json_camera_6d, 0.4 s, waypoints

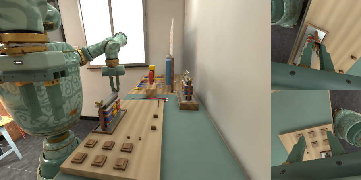R -185 48 273, 7 95 29, -97 0 23, 49. L -105 -7 687, 7 96 28, 100 -5 -5, 17. Base. Camera 348, -7 -95 -29
{"right": {"position": [-0.185, 0.048, 0.273], "rotation": [-0.225, 0.300, -0.927, -0.972, -0.003, 0.235], "gripper": 0.049}, "left": {"position": [-0.105, -0.007, 0.687], "rotation": [0.031, -0.287, 0.957, 0.997, -0.055, -0.049], "gripper": 0.017}, "base": [0.000, 0.000, 0.000]}

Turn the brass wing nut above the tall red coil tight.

{"right": {"position": [-0.185, 0.047, 0.273], "rotation": [-0.225, 0.299, -0.927, -0.972, -0.004, 0.235], "gripper": 0.049}, "left": {"position": [-0.105, -0.007, 0.686], "rotation": [0.799, -0.220, 0.560, 0.598, 0.194, -0.777], "gripper": 0.014}, "base": [0.000, 0.000, 0.000]}
